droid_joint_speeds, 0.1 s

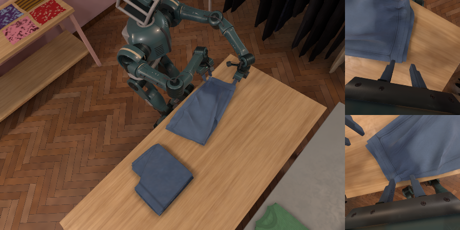R joints 91 13 -98 107 -102 84 -67, 399 14 898, 20 -1 -98, -30 -95 -5, 40. L joints 95 2 -121 42 -56 84 30, 565 69 884, -21 0 -98, 6 100 -1, 40. Torso joints 364. Base. Camera 790 -848 2135, -33 37 -87, 87 47 -12

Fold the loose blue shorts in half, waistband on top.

[-0.04, -0.40, -0.12, -0.38, -0.09, -0.07, -0.58, 0.64, -0.04, 0.00, 0.00, -0.02, 0.03, 0.00, 0.10, 0.64, 0.000, 0.000, 0.000, 0.00]
